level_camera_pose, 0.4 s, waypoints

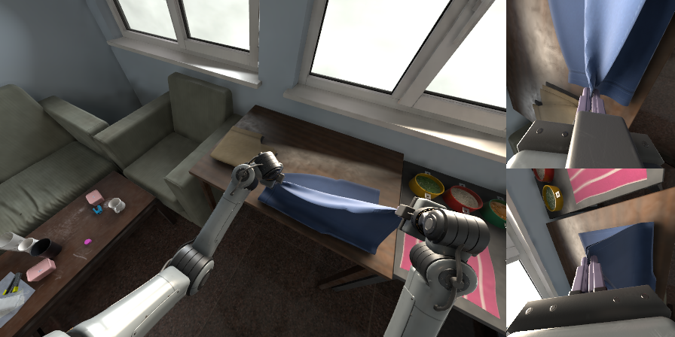R 449 510 229, 32 79 53, -41 62 -67, 4. L 89 626 427, 21 91 36, -47 42 -78, 5. Base. Head 18 52. Camera 1504, 0 79 61, 100 0 0
R612627307532579553459562433004 L522657357521591536453542422005 B500500500 E500500

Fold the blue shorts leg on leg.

R613629309531580552460560431000 L522657357521591536454542422000
